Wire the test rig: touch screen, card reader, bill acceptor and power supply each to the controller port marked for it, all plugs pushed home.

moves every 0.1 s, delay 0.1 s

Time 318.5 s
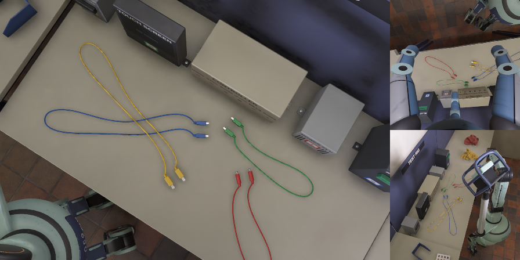C584 R482700180500600500466500594142t500418647i571541647m429541647e398624196

hold
B501499503
B502495510
B505489520
B507483530
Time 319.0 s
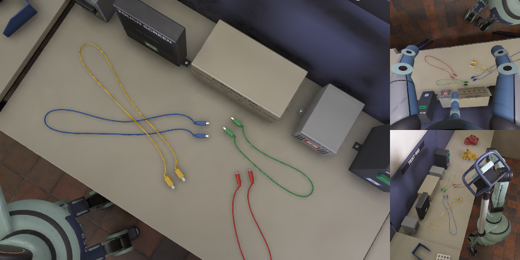C584 R484700182501600500463500593142t500418647i571541647m429541647e400624194

B510479539
B512475546
B514471553
B515468559
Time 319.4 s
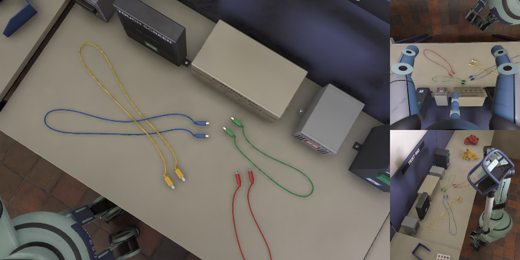C584 R493700185500600500450500587142t500418647i571541647m429541647e408624186

B516467562
B517466566
B517465566
B517465566
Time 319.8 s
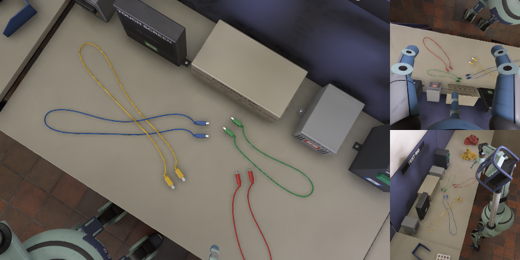C584 R505700193500600500434500575142t500418647i571541647m429541647e422624177

B517467563
B516469559
B514471555
B512474548
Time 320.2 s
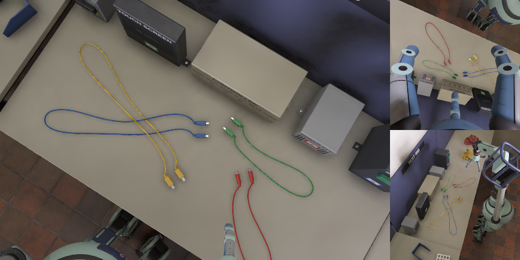C584 R516700203500600500422500562142t500418647i571541647m429541647e436624172

B510478540
B508483532
B506488524
B503493513
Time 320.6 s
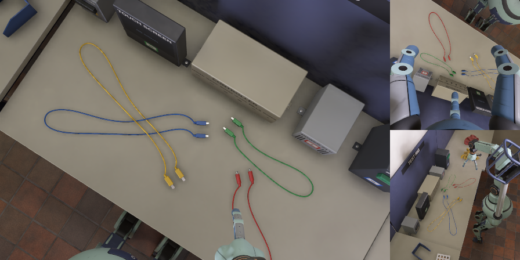C584 R520700209500600500416500554142t500418647i571541647m429541647e444624170

hold
hold
hold
hold
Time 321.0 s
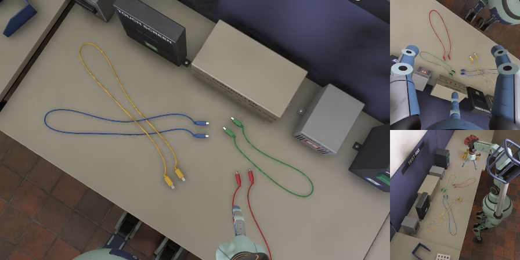C584 R520700209500600501415500553142t500418647i571541647m429541647e445624170

hold
hold
hold
R503509508501503502500t500503500i497498500m503498500
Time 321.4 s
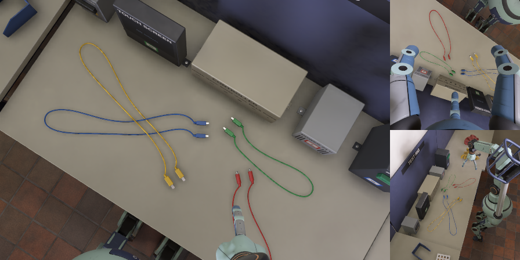C584 R520701210500600501416499554142t500418647i571541647m429541647e445624170

R507519517501506505500t500512500i490494500m510494500
R510524522501507508500i490494500m510494500
R510526523502509509500t500510499i491495499m509495499
R510527523502510509500t500507499i491495499m509495499
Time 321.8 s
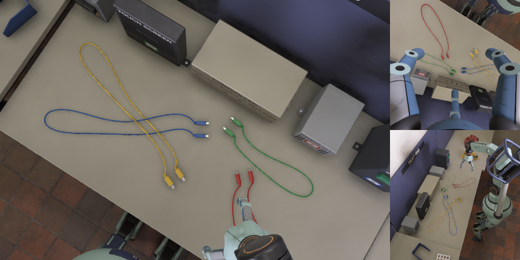C584 R524710218489599503422490562122t500431647i560534647m440534647e457626176

R510526523502511509500t500505500i490495500m510495500
R510527523503512510500t500505500i489494500m511494500
R510526523503512511500t500506500i489494500m511494500
R509525522503512511500t500508500i490494500m510494500
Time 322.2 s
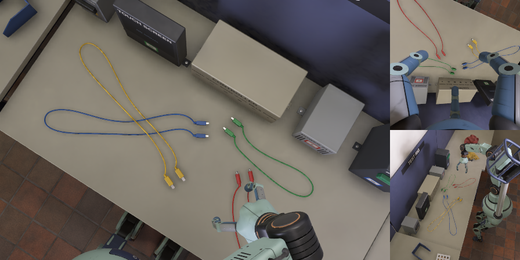C584 R527721228475596509437477574098t500438646i547528647m453528647e472631184

R509525521503512511500t500509500i490494500m510494500
R509525521503512511500t500509500i490494500m510494500
R509525520503512511500t500509500i490494500m510494500
R509525520503513511500t500508500i490494500m510494500
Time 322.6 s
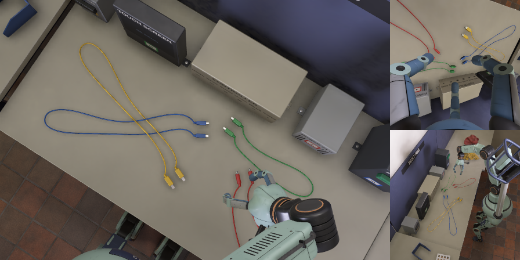C584 R531732238461590518456465583073t500449646i536521647m464521647e486639191

R509524520503513511500t500512500i490494500m510494500
R508523520503512511500t500512500i490494500m510494500
R508523520503512511500t500512500i490494500m510494500
R508524520503513511500t500512500i496497500m504497500
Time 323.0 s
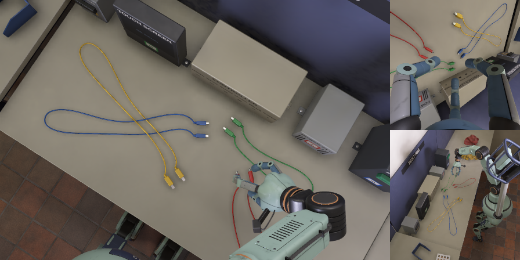C584 R535743249449581531482455588043t500465647i523513647m477513647e498649196

R508524519503512511500t500512500i495497500m505497500
R508524520503512511500t500512500
R508525521503513511500t500508497i486492494m514492494
R508525521502513511500t500504500i498499500m502499500
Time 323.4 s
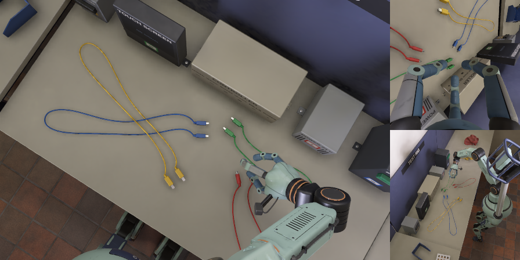C584 R538752257444571542504451587026t500477646i518510646m482510646e508661200

R509526521502512511500t500510496i488493494m512493494
R509527522503512511500t500519491i479488486m521488486
R509527522503512511500t500498501i505503502m495503502
R508527523503512510500
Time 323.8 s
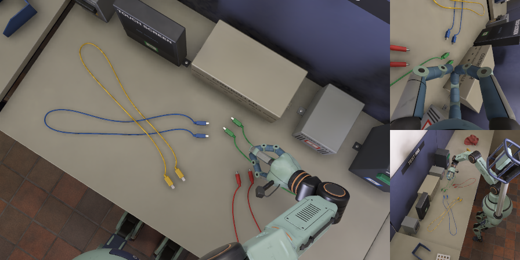C584 R542765268441558556530452582007t500485643i509504642m491504642e516675203

R507527523502512509500
R505528523502511509500t500496502
R502528522502509508500
R497526519502507506500
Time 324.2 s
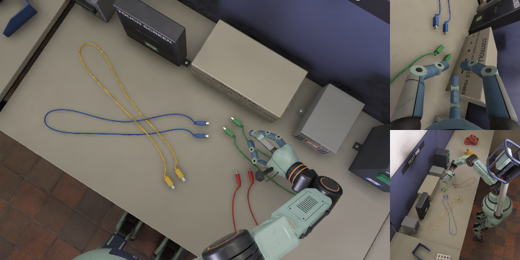C584 R543777278442549565548455576027t500478646i519511646m481511646e521689207

R494521514501505503500
R495513508501503501500
R498506503
R499501501
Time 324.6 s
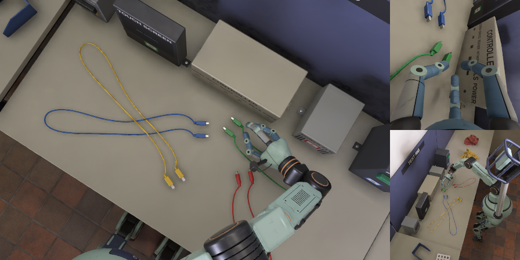C584 R542782281444547568551456573027t500478647i519511646m481511646e521694209

hold
hold
hold
hold
R494505505500498501500
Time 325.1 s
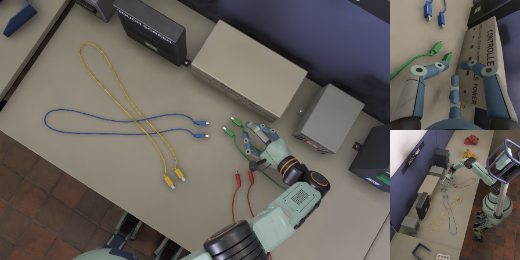C584 R541782282444547568551455573027t500478647i519511646m481511646e521694209

R488511511500496501500
R485515514500495500500
R485516513500496500500
R489516509
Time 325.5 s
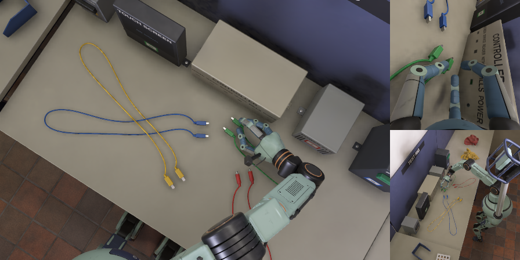C584 R535788287439547564547456577027t500478647i519511646m481511646e520699213

R493514506
hold
R499502501
R500501500t500504500i496498500m503497500
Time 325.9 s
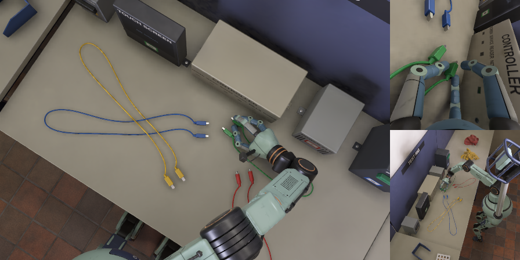C584 R534791288439547564547456577027t500479646i519511646m482511646e519702215

hold
Rt500504500i496498500m503497500
Rt500505500i496498500m503497500
Ri496498500m504498500
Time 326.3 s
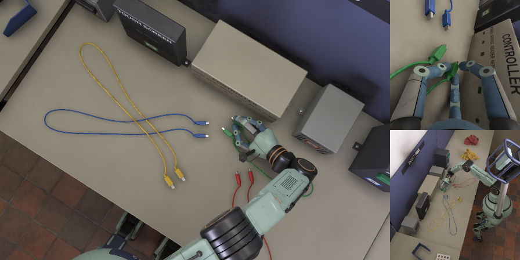C584 R534791288439547564547456577016t500484646i514508647m486508646e519702215

Rt500505500i496498500m504498500
Rt500499500i496497500m500501500
Rt500499500i496497500m499500500
Rt500501499i499500499m501499499
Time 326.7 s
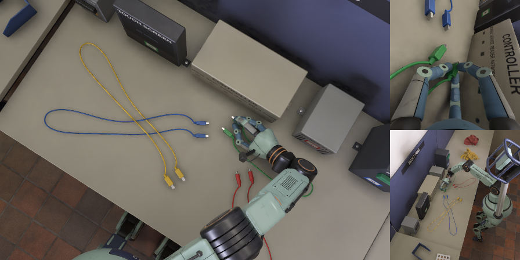C584 R534791288439547564547456577013t500485647i511506647m486509647e519702215

Rt500506498i495497497m506495497
Rt500508497i493496495m509494495
Rt500508497i492495495m510494495
R500499500t500509496i491494494m511493494
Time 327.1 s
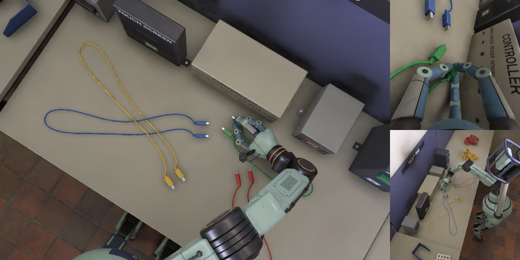C584 R534791288439547564547456577009t500487646i509506645m488508646e519702215

R500493500i490494495m511493494
R500486500t500509496m511492494
R500479500i491495495
R500475500t500510495m512492493
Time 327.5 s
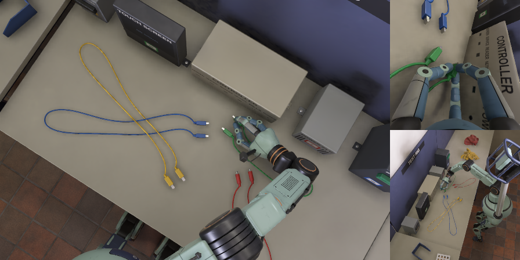C584 R534784288439547564547456576008t500487646i508505645m489507646e518697214

R500483500i491495494
R500494500t500511495
Ri490494494m512491493
Rt500511494
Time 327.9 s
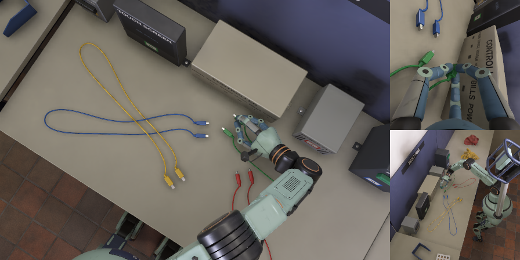C584 R534781288439547564547456577007t500487646i508505645m489508646e518694214

R500499500499500500500t500513493i487492492m515489490
R497497501494502499500t500516491i483490489m519487487
R494494503488505499500t500517490i483490488m520486486
R491493504482509499500i483490488m521486485
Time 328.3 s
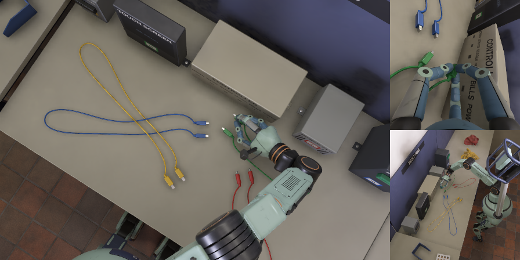C584 R532780289443555561551465579006t500488646i507505645m489507646e516689215

R489491505479512498500t500518489i482489486m522485484
R488491505479513496500
R488492505479515495500
R487492506480518494500
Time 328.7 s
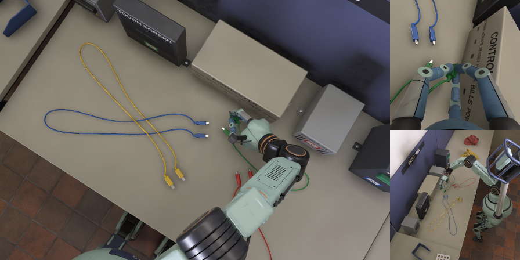C584 R528777291460576551567486573006t500488646i507505645m490508646e505673217

R487493506481519493500
R486495506484520492500
R486496506487522491500
R486496506490524490500
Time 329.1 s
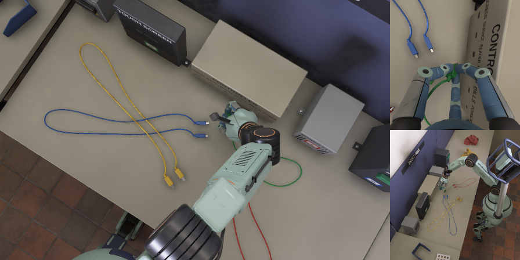C584 R522775293485590542585491551006t500488646i507505645m490508646e492661219

R485496506494525490500i482489487m521484484
R485497505498525490500
R485498505502524491500
R485499506507524492500
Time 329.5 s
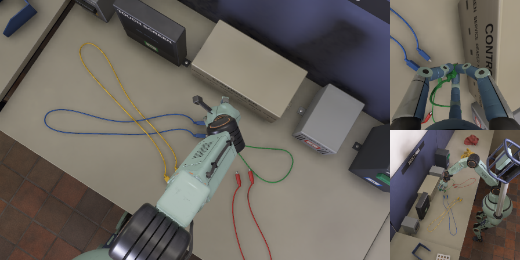C584 R516774295512590542596479517006t500488646i507505645m490508646e480653220

R485500506511524494500
R485501505513523495500
R486501504515521496500
R486501504518519499500t500518489i483490488m521483484
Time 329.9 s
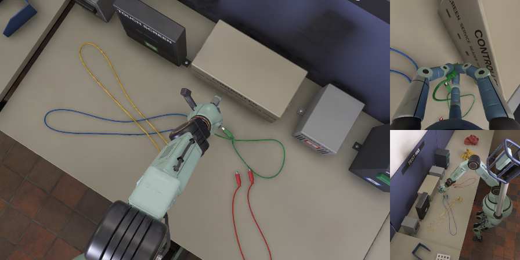C584 R511774297533579552594473480006t500488646i507505645m490508646e472651222

R487501504519517501500
R487501504520514504500
R488502504521512506500
R489502504522511509500
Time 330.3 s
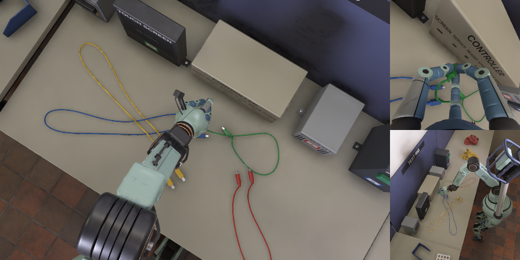C584 R506774299540566564589487457006t500488646i507505645m490507646e470654226

R489502504522510511500
R488502503522508513500
R489502503522506514500
R490503503521505516500
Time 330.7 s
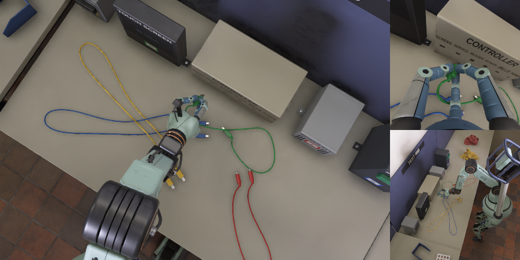C584 R500774301537548579581524447006t500488646i507505645m490507646e471660231

R490504504520504517500m520482483
R490504504519503518500t500518490i480488485m522486484
R491504503519502518500
R492505504519501519500
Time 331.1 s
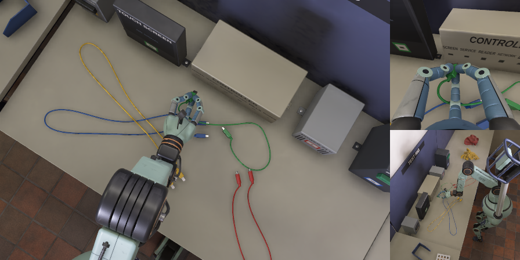C584 R496775303531535589570555454006t500488646i507505645m490508646e475668236

R493507506518500519500
R495508507517500519500
R498508508516500517500
R502508509512499512500
